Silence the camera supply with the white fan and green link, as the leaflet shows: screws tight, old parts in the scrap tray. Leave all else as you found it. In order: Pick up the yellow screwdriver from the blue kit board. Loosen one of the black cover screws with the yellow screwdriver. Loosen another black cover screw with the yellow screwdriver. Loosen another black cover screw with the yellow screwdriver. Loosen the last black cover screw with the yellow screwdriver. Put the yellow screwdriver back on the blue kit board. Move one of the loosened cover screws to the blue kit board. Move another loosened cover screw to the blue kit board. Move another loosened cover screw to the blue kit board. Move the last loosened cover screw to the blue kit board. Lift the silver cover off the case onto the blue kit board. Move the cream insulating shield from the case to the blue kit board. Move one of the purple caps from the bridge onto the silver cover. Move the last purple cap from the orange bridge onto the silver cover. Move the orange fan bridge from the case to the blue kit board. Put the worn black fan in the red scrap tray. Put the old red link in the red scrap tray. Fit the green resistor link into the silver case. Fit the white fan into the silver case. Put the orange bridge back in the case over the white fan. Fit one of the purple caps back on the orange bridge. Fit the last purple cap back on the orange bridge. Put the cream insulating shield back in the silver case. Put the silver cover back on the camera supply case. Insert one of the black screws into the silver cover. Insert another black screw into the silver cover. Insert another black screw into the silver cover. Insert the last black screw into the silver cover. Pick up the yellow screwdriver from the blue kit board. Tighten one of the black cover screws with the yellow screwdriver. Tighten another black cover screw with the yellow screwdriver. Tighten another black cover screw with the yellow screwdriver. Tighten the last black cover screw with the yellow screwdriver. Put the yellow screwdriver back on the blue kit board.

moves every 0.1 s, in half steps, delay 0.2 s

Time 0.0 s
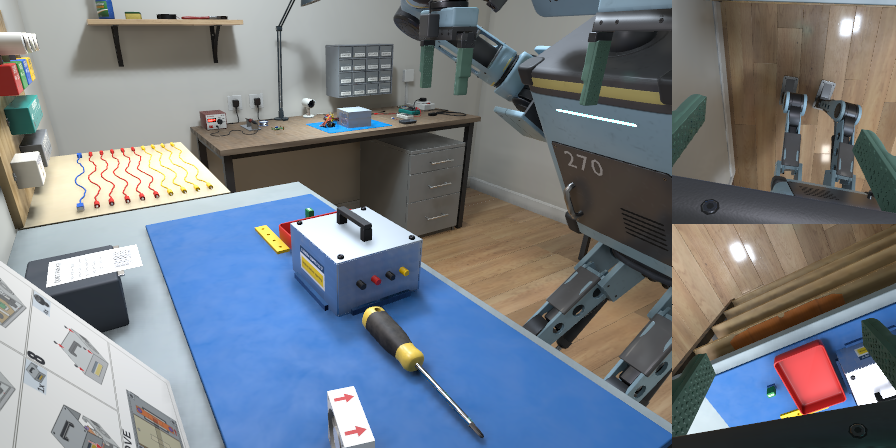C524 R547525455500600500529500404110e549491529 L584522379500600501469499595110e633495324

hold
B505500503
B518498511
B530497519
B533497521
B524498516
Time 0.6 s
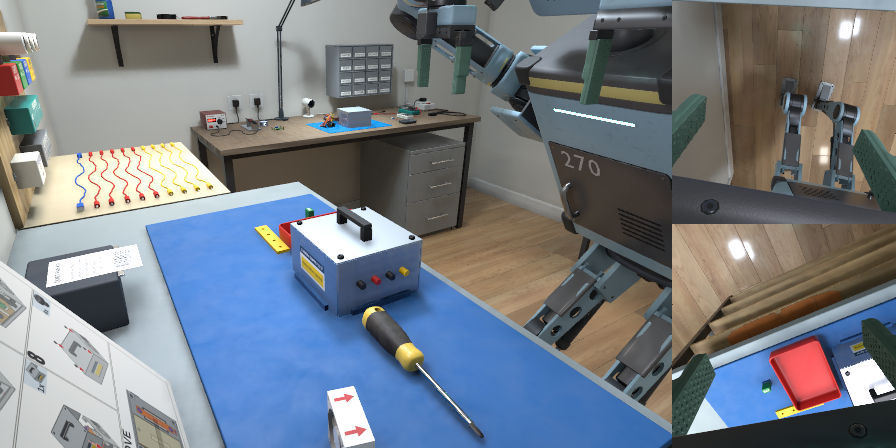C524 R544524452499600499531500405110e545490527 L582522376499600501467499594110e631495323

hold
B500501501
B499501500
B501500501
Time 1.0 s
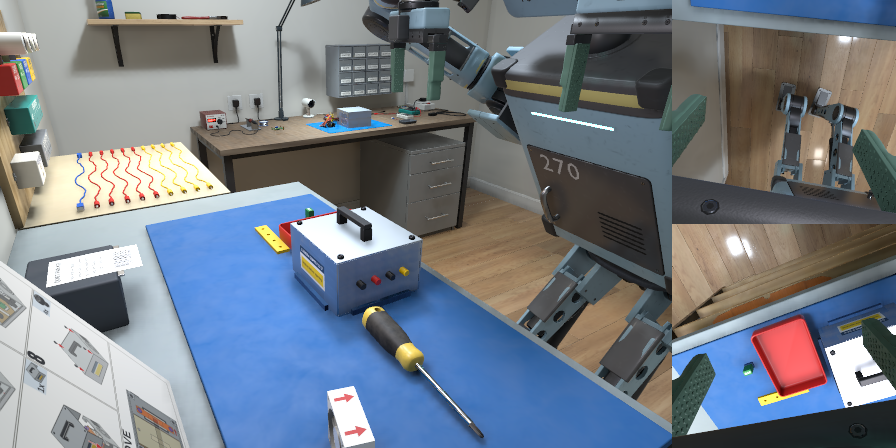C524 R534525445500600500535500406110e532491519 L575523371500600501464499593110e628495320

B503499502
B505499503
B506499503
B506500504
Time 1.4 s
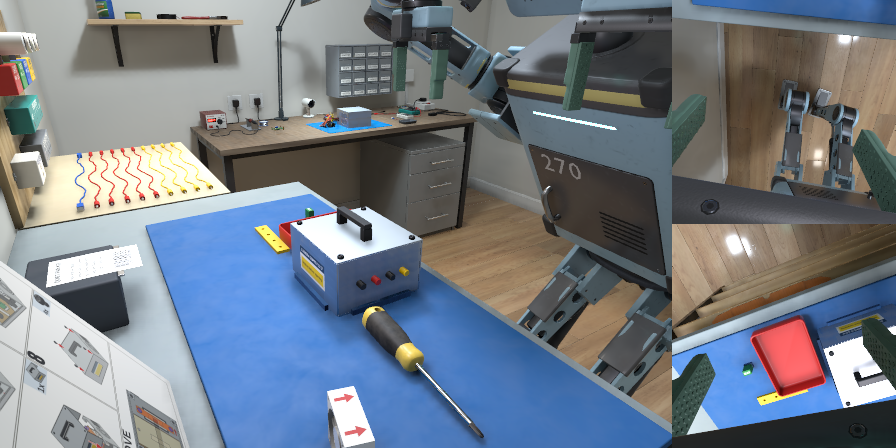C524 R534525445500600500535500406110e531491519 L575523371500600501463499593110e628495320

B507500504
B508499505
B508499505
B508499506
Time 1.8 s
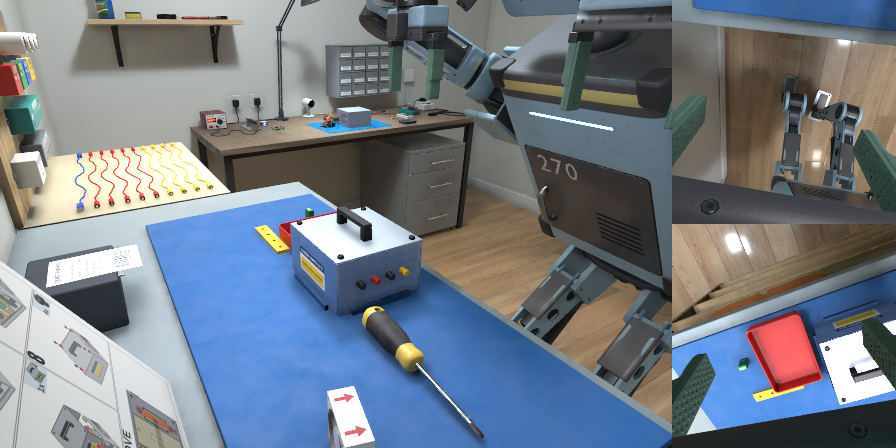C524 R532525442500600500536500407110e528491517 L574522369499600501462499593110e627495319

B509499506
B510499506
B510499506
B510499507
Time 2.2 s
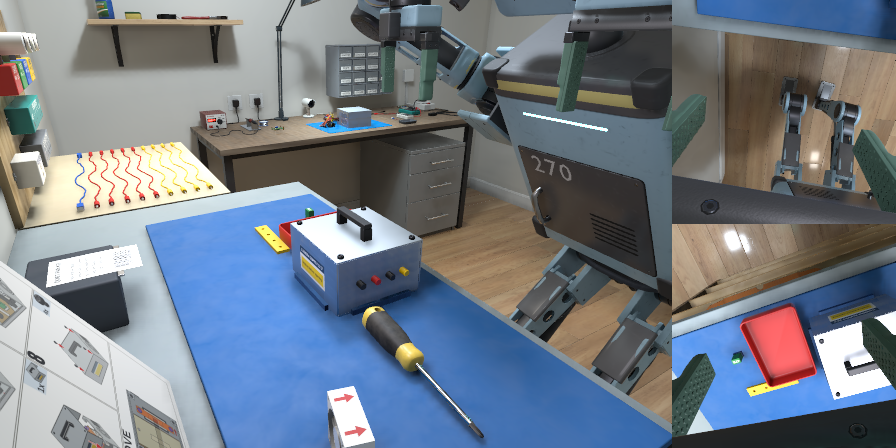C524 R528525440500600499538500408110e523491514 L572522367499600501460499592110e626495318

B510499507
B510499507
B510499507
B511499507
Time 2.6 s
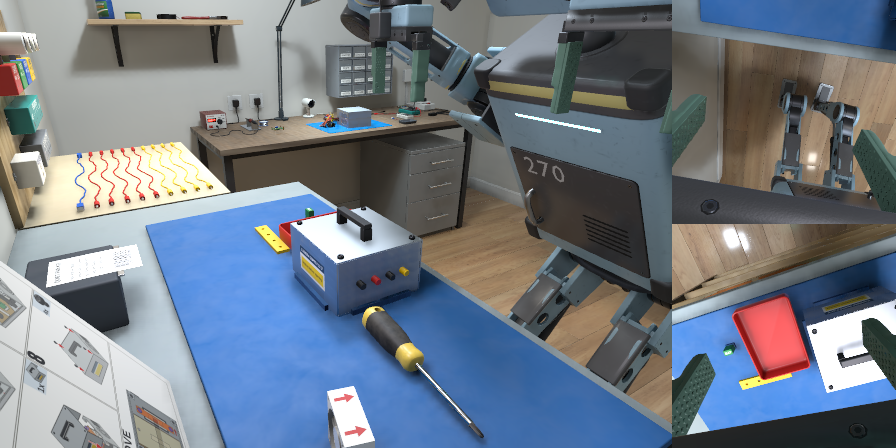C524 R524525436500600499540500408110e518491510 L569522364499600501459499591110e624495316

B511499506
B510500506
B510500507
B510499507
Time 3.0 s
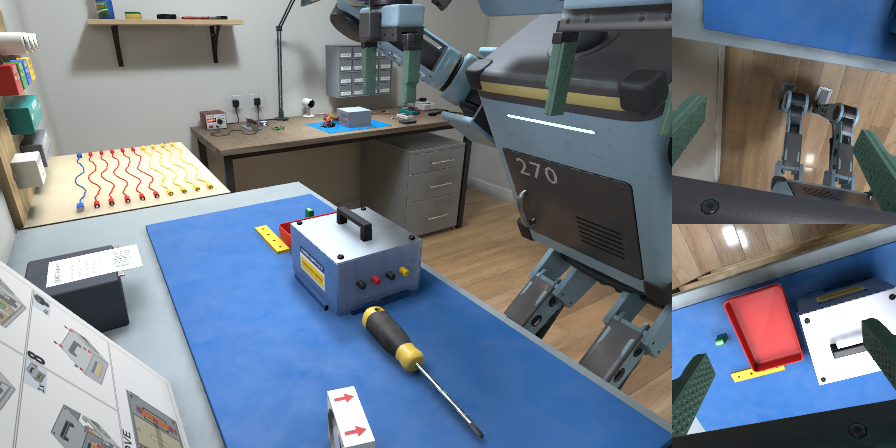C524 R520525432500600499542500409110e512491506 L566522361499600501457499590110e622495315

B509499506
B508499505
B508499505
B507499505
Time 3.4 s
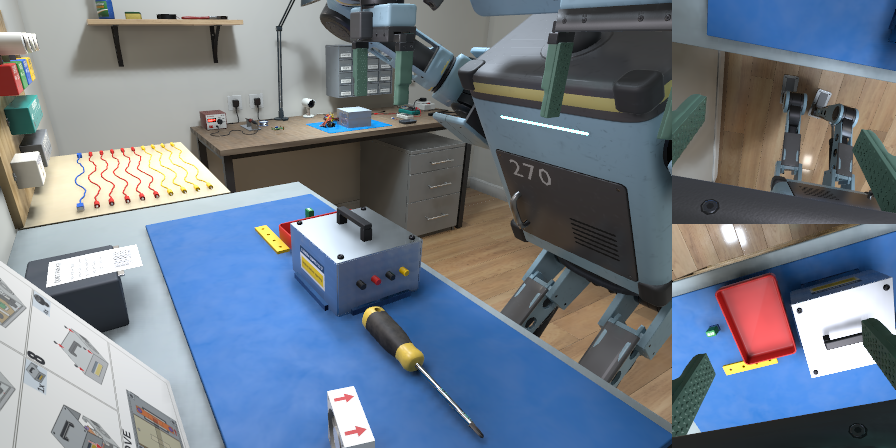C524 R516525429500600499544500410110e507491502 L564522359499600501455499589110e621495313

B507499504
B506500504
B505500504
B504500503
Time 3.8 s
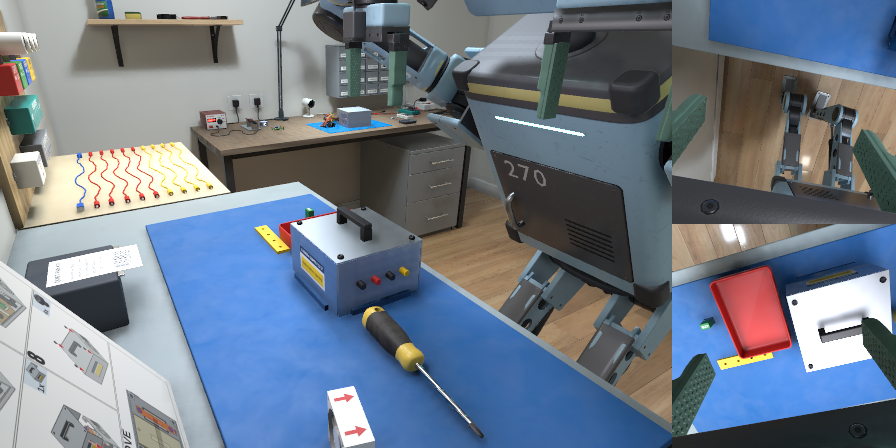C524 R514525426500600499545500411110e503491500 L563522357499600501454499589110e620495312

B504499502
hold
B502500501
hold
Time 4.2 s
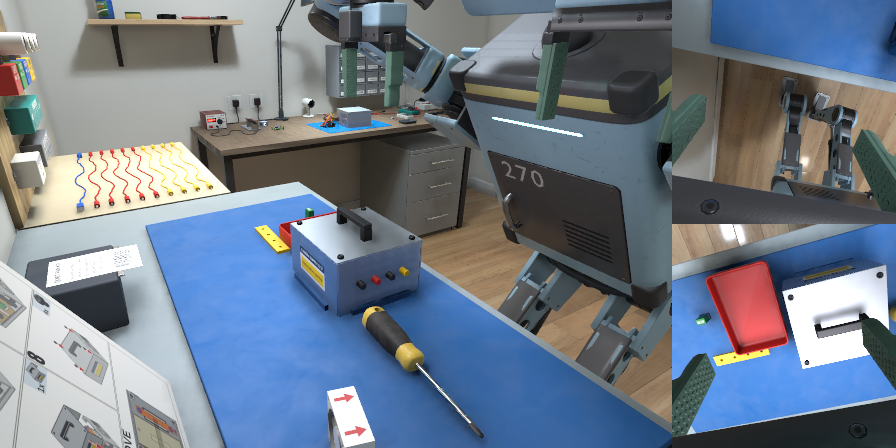C524 R512525424500600500546500411110e501491498 L562522356499600501453499588110e619495311

hold
hold
hold
hold
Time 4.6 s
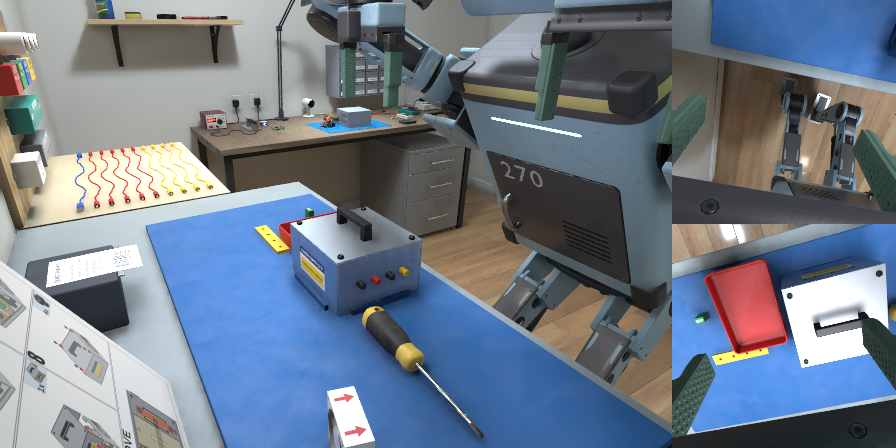C524 R512525424500600500546500411110e500491497 L562522355499600501453499588110e619495311

hold
hold
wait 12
R497498504500496500460 L496504499500496500460
R492496509500490500500 L490508500498490500460
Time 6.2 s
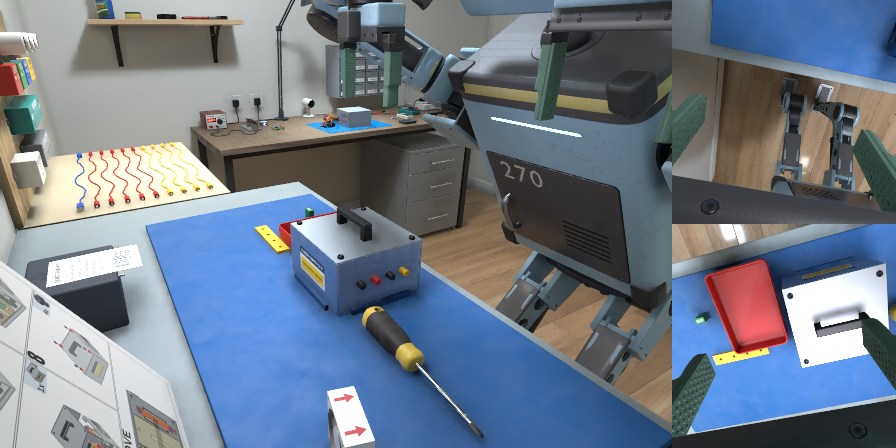C524 R512525424500600499546500411110e500491497 L562522355499600501453499588110e619495311

R483494517500484500500 L482514501496482497460
R475492528500476500500 L474520500494472497460
R467488537500466500500 L464528500492462497469
R462484544500458500500 L455536501490456498500e465486516
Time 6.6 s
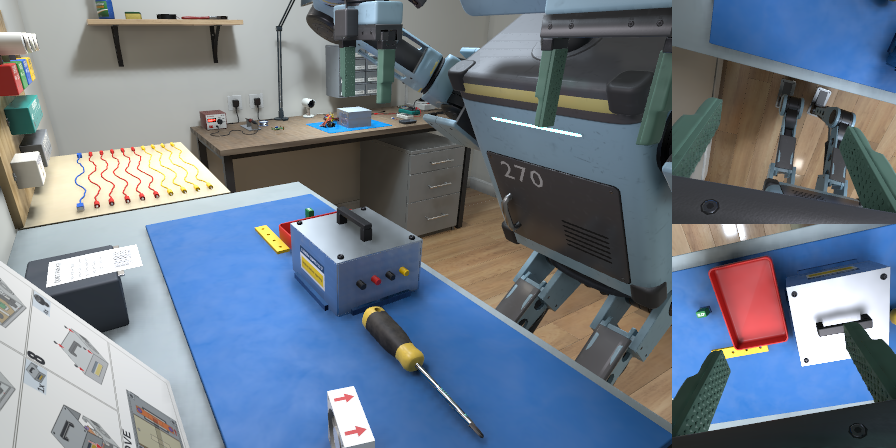C524 R510524426500600500552500415078e500492499 L559524355500600499446501584081e617495311

R459484548500454500500 L451540500488452498500
R462484546500456500500e498514534 L449540500486448500500
R467486539502462500500e500510526 L449542500486448500500
R473488530502470500500e499510520 L449544500488448502500
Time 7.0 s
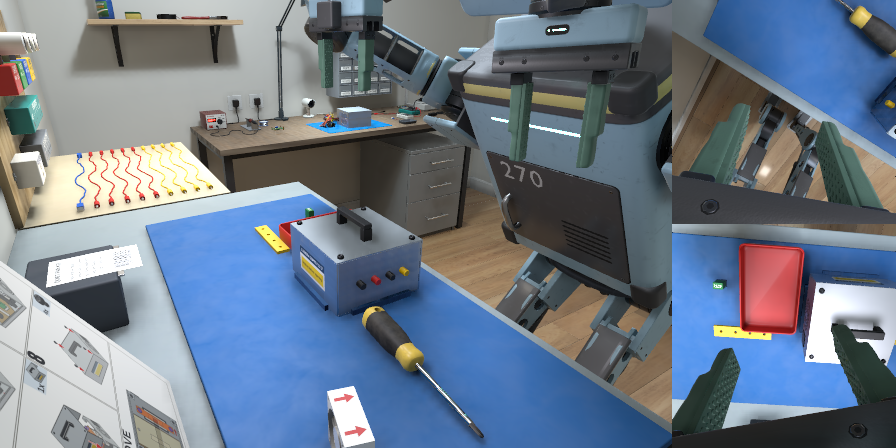C524 R503521435500600499575499434070e498496506 L550531355504600493422507562050e609492315

R483492519500480500500e500506514 L447546499487448504500
R490496511500488500500 L449546500485448504500
R495498505 L449546500483448505500
L449548500483450505500
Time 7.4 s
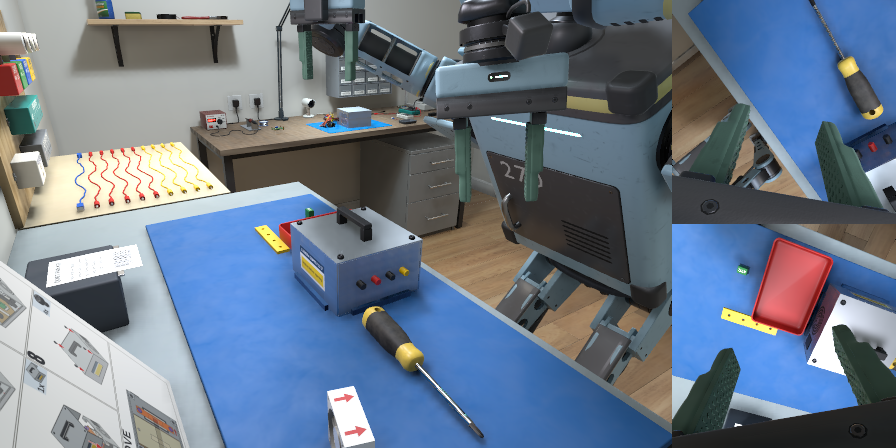C524 R497518442500600499589500454070e498498511 L539541355508599485404512525050e598491320

L449554500485450506500
L449556500484450510500e447508536
L453558500484454510500
L459560501485460508500
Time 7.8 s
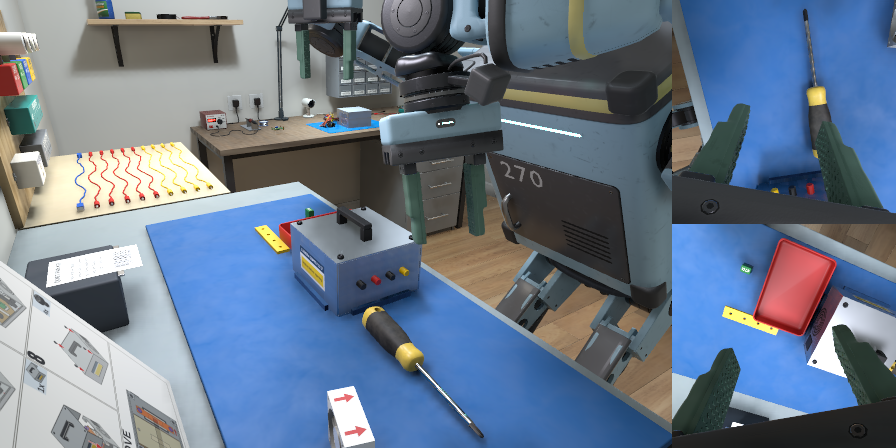C524 R496518443500600500590500455070e498498512 L527552355513596477402509485050e586492327

L471568501489474504500
L484568499495486503500
L496554499
L500534500
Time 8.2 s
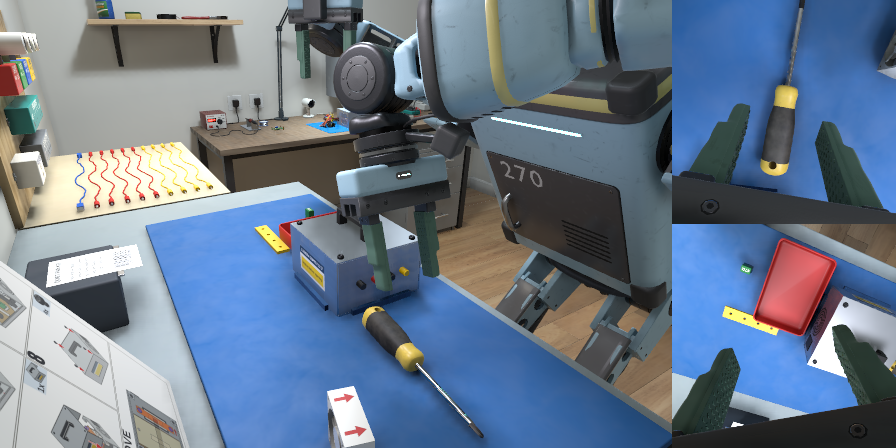C524 R496518443500600500589500455070e498498512 L518566355516594471410501456050e575497334

L500516502
hold
L500500500
hold
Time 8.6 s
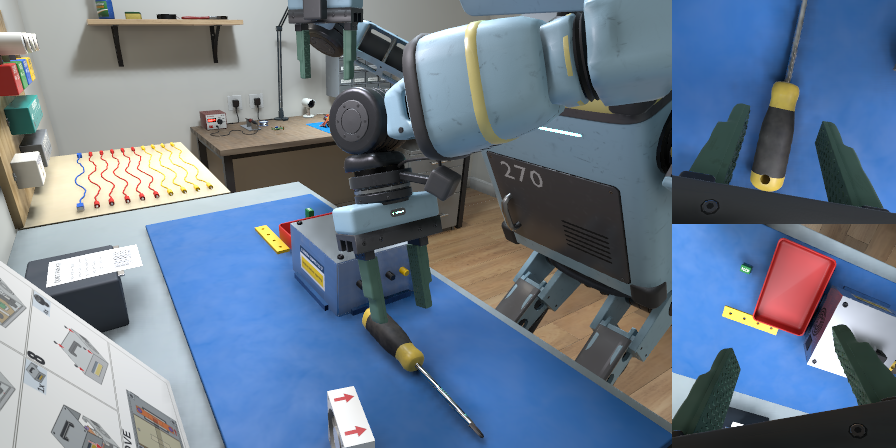C524 R496518443500600500589500455070e498498512 L518575355516594471411500454050e573501333

hold
L502506498
L503516494
L506532489e501508494
L509542483
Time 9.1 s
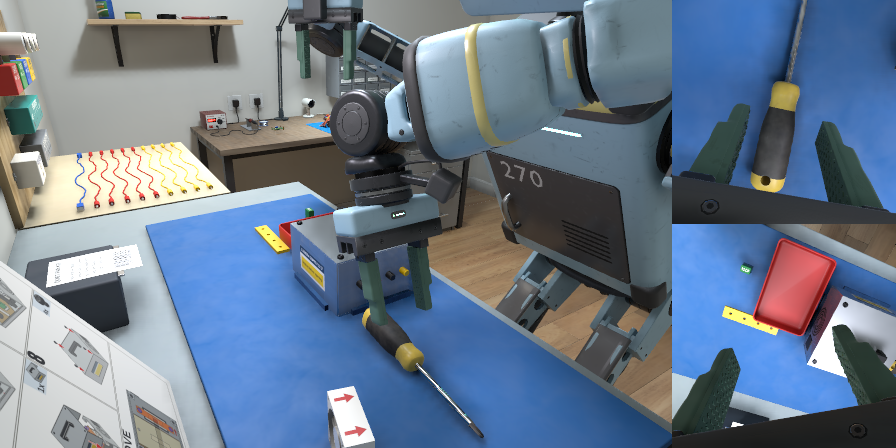C524 R496518443500600499589500455070e498498512 L518576355515594471411500454050e573501333

L509544485
L506540487
L506530491
L503518492
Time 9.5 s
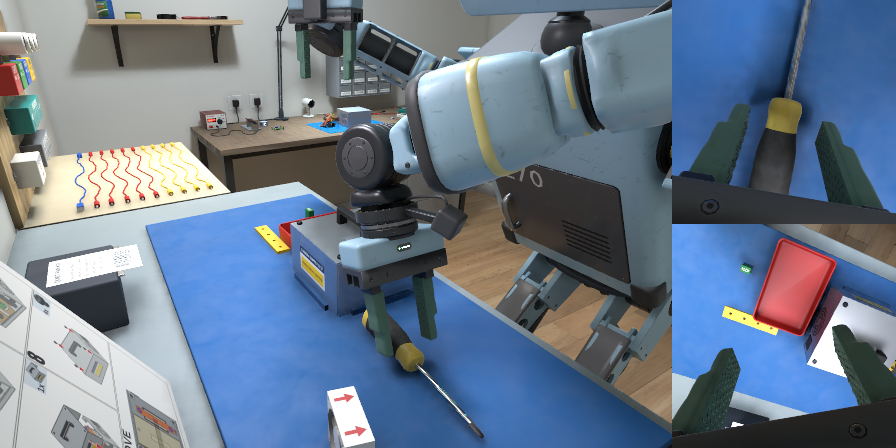C524 R496518443500600499589500455070e498498512 L520585352516594471411500454050e573505331

L503510496
hold
hold
L500500500500500500460
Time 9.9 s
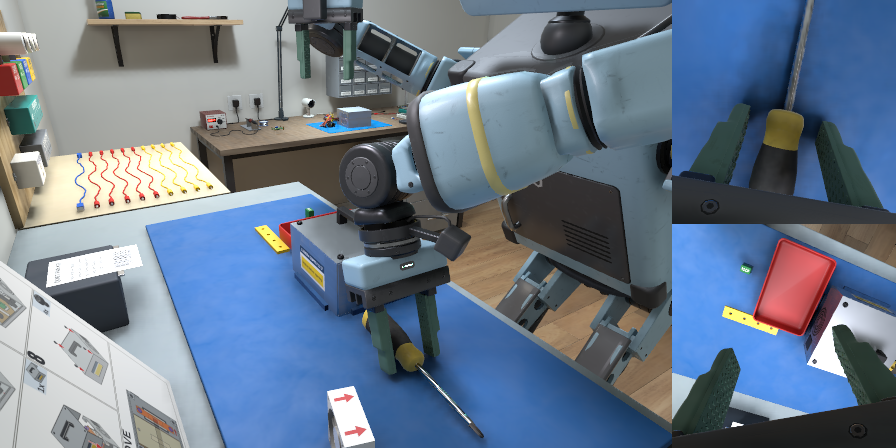C524 R496518443500600499589500455070e498498512 L520588350515594471411500454050e573507330

L500500500500500500460
L500500500500500500460
hold
hold
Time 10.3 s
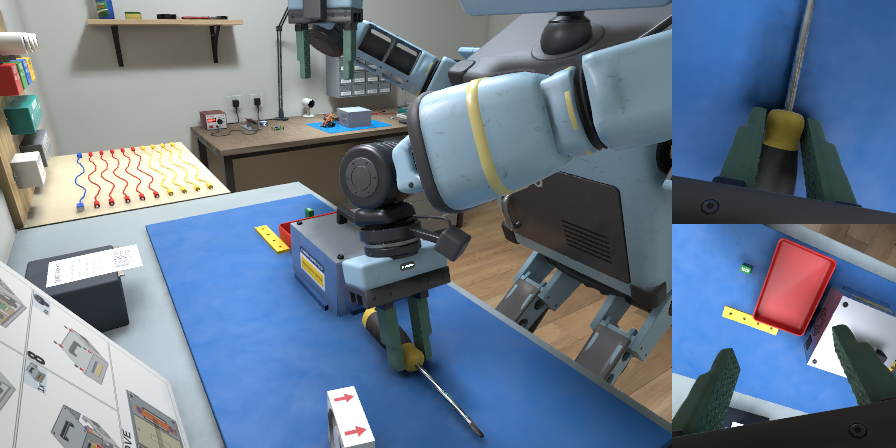C524 R496518443500600499589500455070e498498512 L520588350515594470411500454027e573507330

hold
R498500500500504500500 L500488500
R496500497500510500500 L500472500
R495500493500518500500 L498452502500500502500
R494500489500526500500 L495436503499498504500
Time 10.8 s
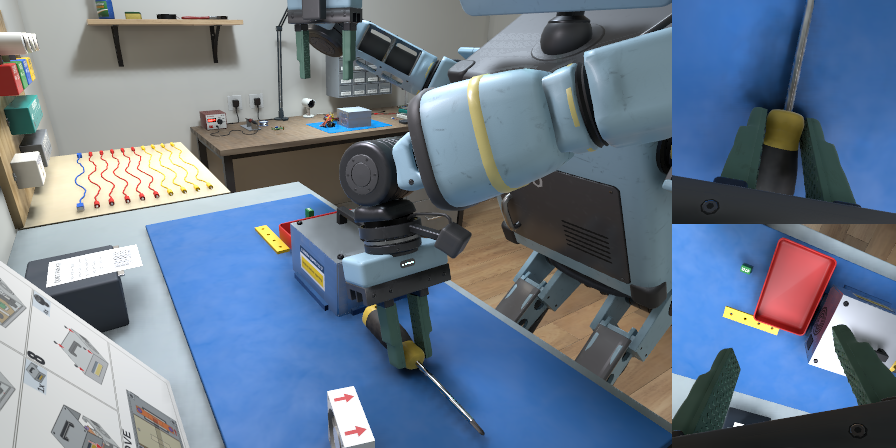C524 R496518443500600499588500453070e498498512 L520587350515594470411500454026e573507330

R490500484500536500500 L488426512502494511500e517458507
R487498482500546500500 L478426525503492519500
R484498477500556500500 L467430537506488527500
R480500472500566500500e507482481 L460436544508484534500
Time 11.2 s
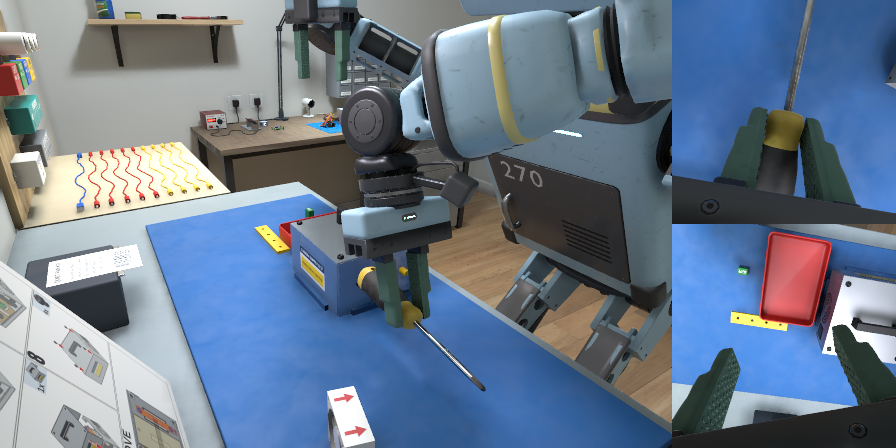C524 R494518440500600499575500434070e498497510 L518572352510595472413495451026e576500330

R479498468500574502500 L453440549512482538500
R477496468500582502500 L448442556515480543500
R475498465498586500500 L445448562517480545500
R473500465498588500500e509482469 L445454562519480544500e498502498
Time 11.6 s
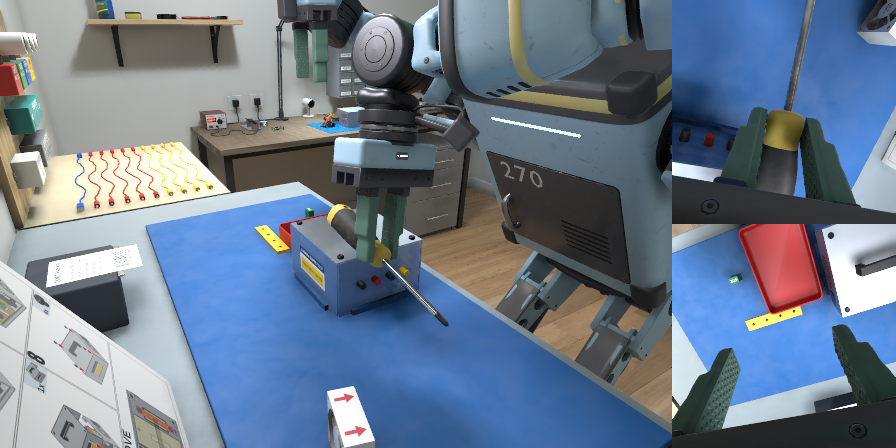C524 R489517434500600500531500405070e499493505 L509558363487597479423477440026e579493332

R473500465500588500500e512478465 L445456560523480542500
R476498463500588500500 L448460558525480543500
R476498463498588500500 L447464562526482541500
R475498465498588500500 L447466562528482541500
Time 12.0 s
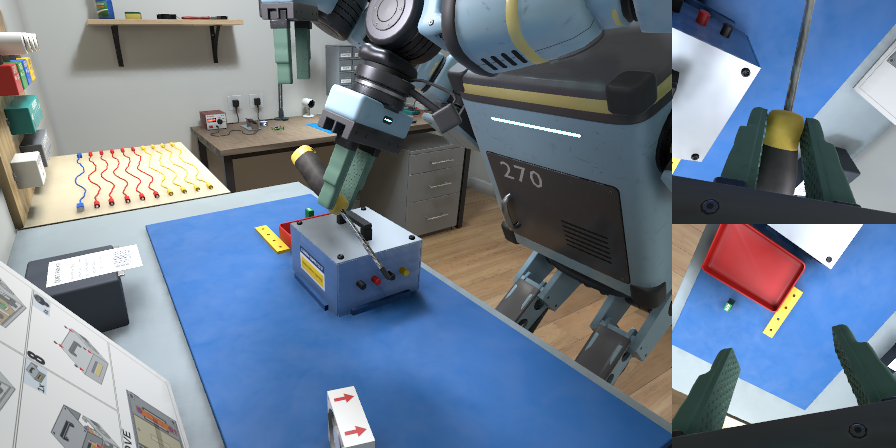C524 R484517426500600499465499406070e501489497 L497548376459590490444466425026e579492333

R475498465500588500500 L447470562532484540500
R475498465500586500500e513486458 L447474560534486538500e486504512
R477500468500578500500e515488462 L448478558534486538500
R480498472500570500500 L449482560534488536500
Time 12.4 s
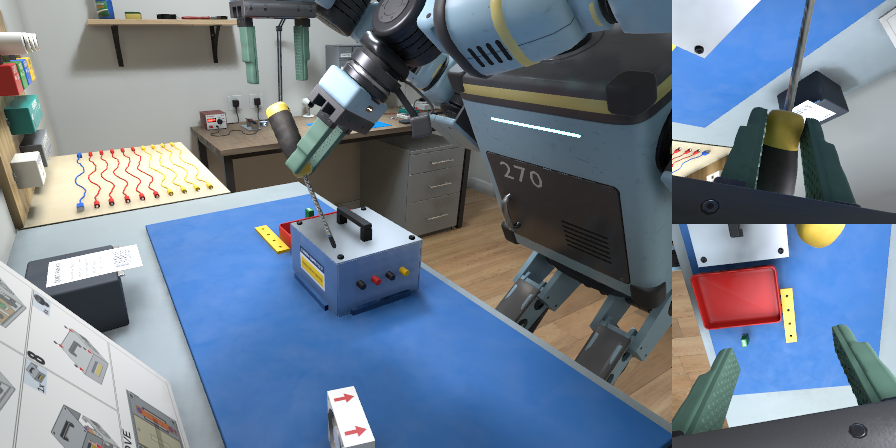C524 R478516418500600499414499449070e503487488 L485541390434575501465470411026e577492335

R484500475500560500500 L453490561537492535500
R485500479500550500500 L456498554535494532500
R487500484498540500500 L464510545530496525500
R490500488498532500500 L472520534523496520500
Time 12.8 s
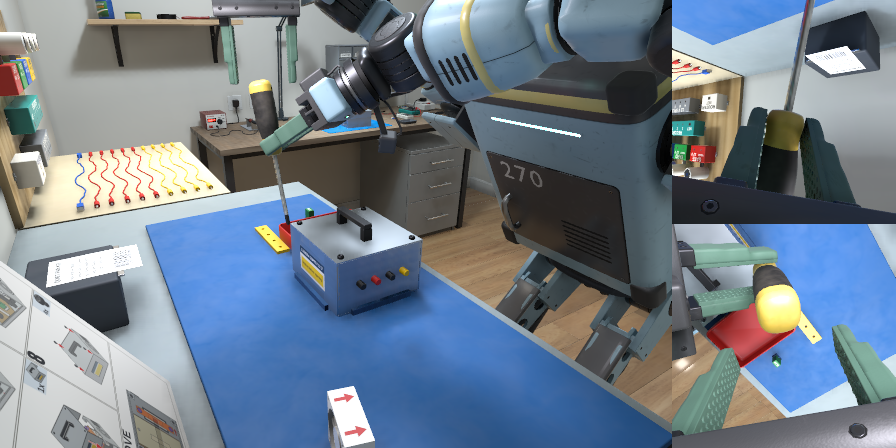C524 R474516412500600498400500497070e505486479 L474537403416553513478488403026e572497338

R495500493500522500500 L482524521514498513500e479544503
R499500496500512502500 L492522509507500507500e490526500
L500512502
R500498500500500500500
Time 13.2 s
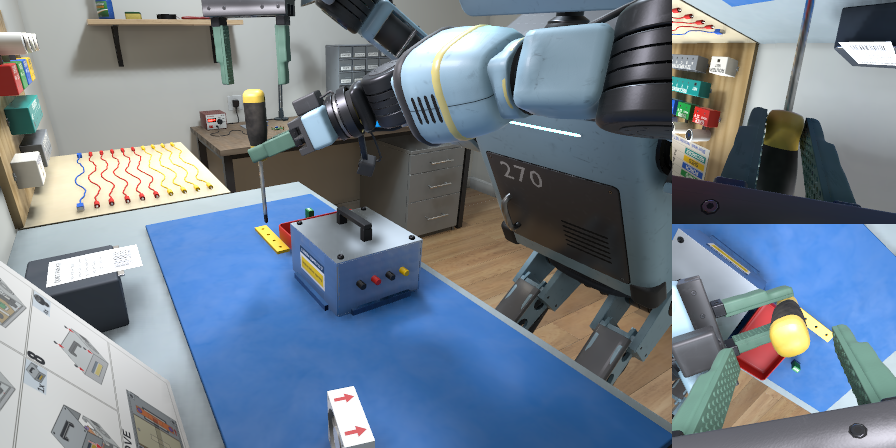C524 R472516410500600498402500519070e506486475 L469542410410539518481500402026e565509339

L500500500
hold
R500502500
R498512502
R498526502 L500500500
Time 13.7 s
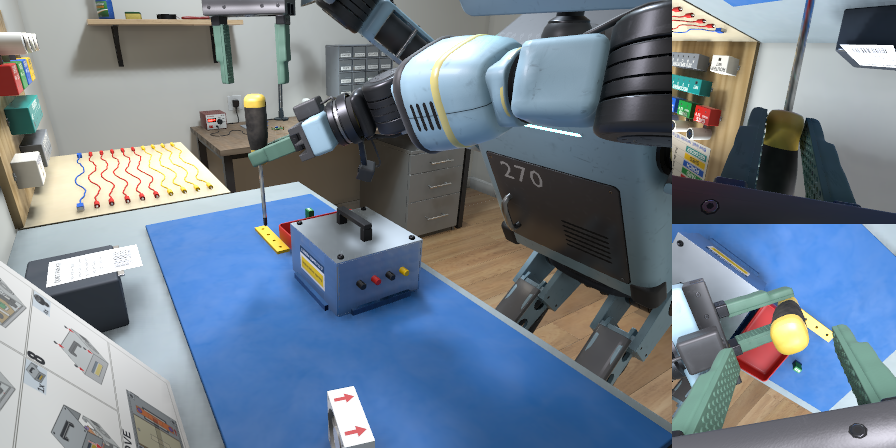C524 R472516410499600497402500520070e507486475 L469543410410539518480500402026e565510339

R495546503
R495560503
R498568502
R500566500e487514516
